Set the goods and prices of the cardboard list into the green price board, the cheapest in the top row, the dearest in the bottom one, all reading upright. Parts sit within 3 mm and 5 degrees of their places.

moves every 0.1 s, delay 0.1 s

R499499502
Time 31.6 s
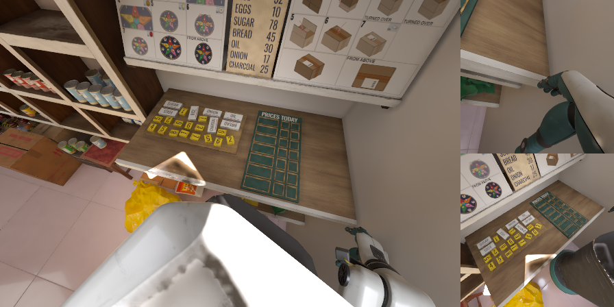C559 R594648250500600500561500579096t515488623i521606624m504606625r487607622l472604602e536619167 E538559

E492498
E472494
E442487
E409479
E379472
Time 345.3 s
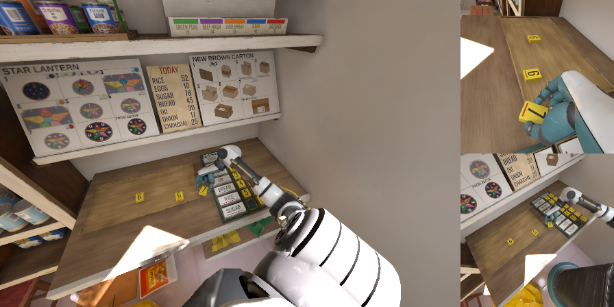C540 R471650361487589456403498524017t515525624i515569625m507545563r490542556l478542551e546617315 E455540

R558498486499480500500
R558498486499481500500
R559499487500481500500
R558499487500481500500
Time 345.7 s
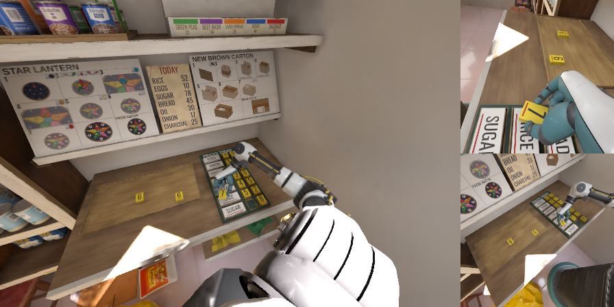C540 R493650356499588453400498498017t515525624i515569625m507545563r490542556l478542551e564605318 E455540

R557498486499481499500
R555498486499482499500
R549498488499484500500
R539498490500487500500
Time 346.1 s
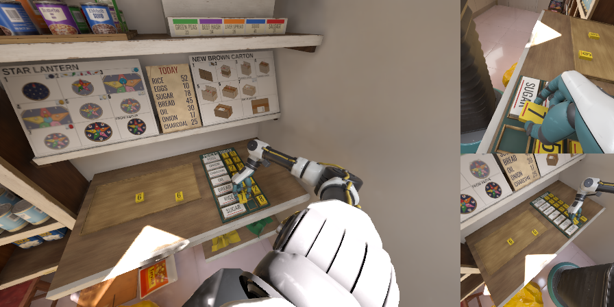C540 R515650351510588454403498474017t515525624i515569625m507545563r490542556l478542551e576590319 E455540

R523498494500492500500
R509498497500496499500
R501499499
hold
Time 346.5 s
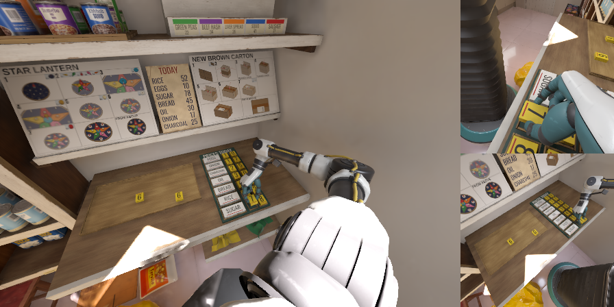C540 R523650349515588456407498465017t515525624i515569625m507545563r490542556l478542551e580582320 E455540

hold
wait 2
R499499499
hold
hold
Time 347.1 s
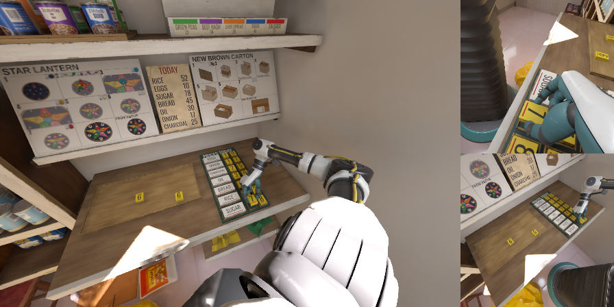C540 R524650349515588455406498465017t515525624i515569625m507545563r490542556l478542551e580583320 E455540

hold
R499503500
R499507500
R499510500
R499510499
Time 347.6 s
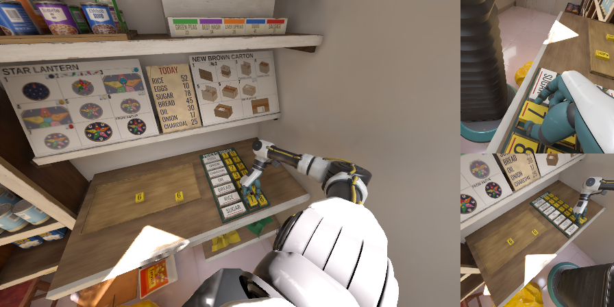C540 R523651350515588455406498465017t515525624i515569625m507545563r490542556l478542551e579585319 E455540

R499510499
R499509499
R499507499
R499505499
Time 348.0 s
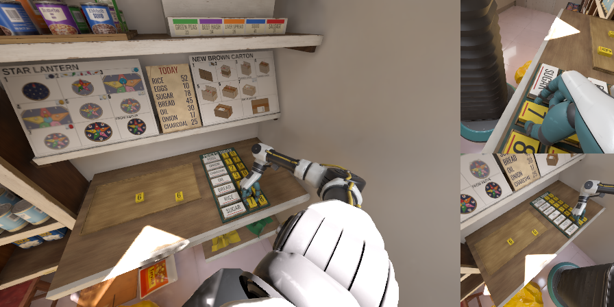C540 R523656350515588455406498465017t515525624i515569625m507545563r490542556l478542551e577591318 E455540

R500502499
hold
hold
R499500499t500505499i501495499
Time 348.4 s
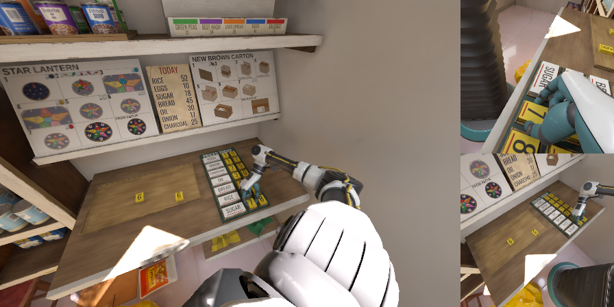C540 R523657350515588455406498465017t515525624i515569625m507545563r490542556l478542551e577592318 E455540

Rt500499500i500499500
Rt500498500i500502500
Rt500496500i500503500
Ri500503500
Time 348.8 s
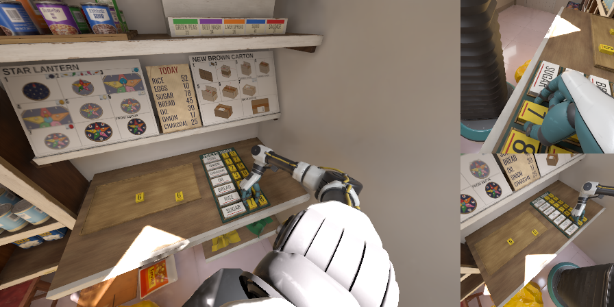C540 R523657350515588456406498465020t516523624i515571625m507545563r490542556l478542551e576593318 E455540

hold
R499496499
R500492499t499499500
R500487499
R500483499m500499505r500500503l500498503
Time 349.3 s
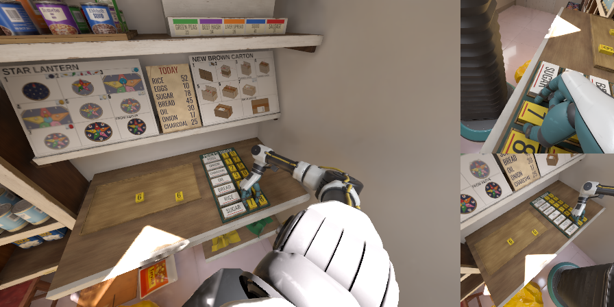C540 R523657350515588455406498465023t516521624i515573625m507545563r490542556l478542551e577592318 E455540

R497476500m500498507r500499504l500499503
R492466502m500498507r500498507l500499504
R487456505m499500506l500500503
R482448507r500499505
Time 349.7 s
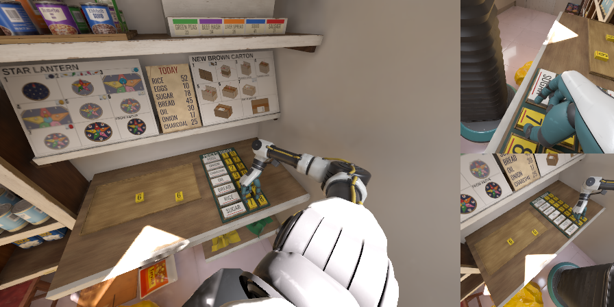C540 R522648350515588456407498465022t515521624i515573625m507543569r490541561l478541555e579583320 E455540

R479443508m500500502r500500502l501498503
R478441508m500500502r500500502
R480446508l501499502
R483454507
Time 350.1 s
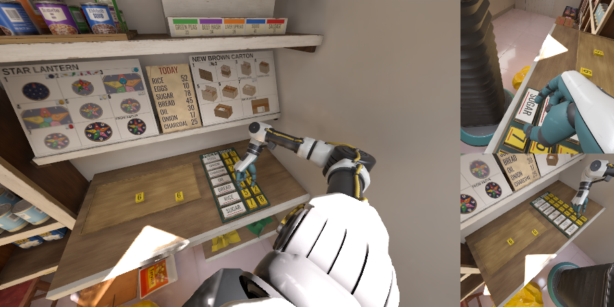C540 R515628353515588456407498465023t515521624i515573625m506543573r490540565l479539558e578574325 E455540

R488468504l500500501
R493483501
hold
hold
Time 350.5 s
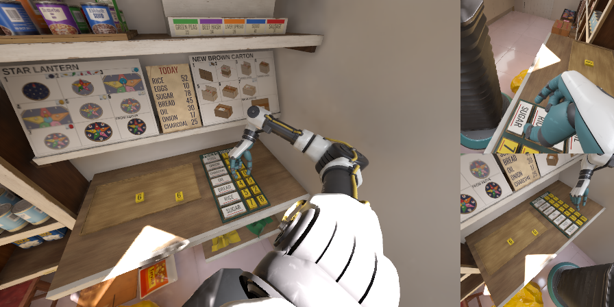C540 R511615355515588456406498465023t515521624i515573625m506543574r490540566l479539559e575575327 E455540

R500499499
hold
hold
hold
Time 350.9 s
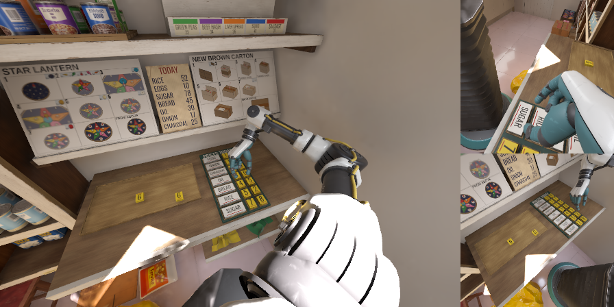C540 R511615355515588455406498465023t515521624i515573625m506543574r490540566l479539560e575575327 E455540

hold
hold
hold
hold
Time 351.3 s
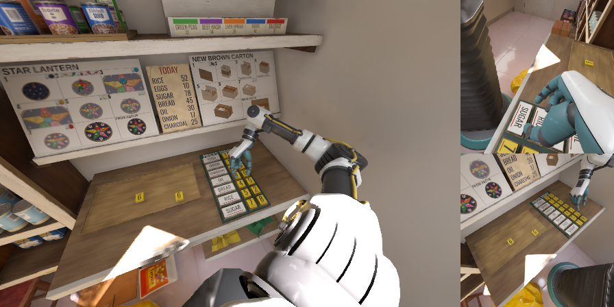C540 R511615355515588455406498465023t515521624i515573625m506543574r490540566l479539560e575575327 E455540

done
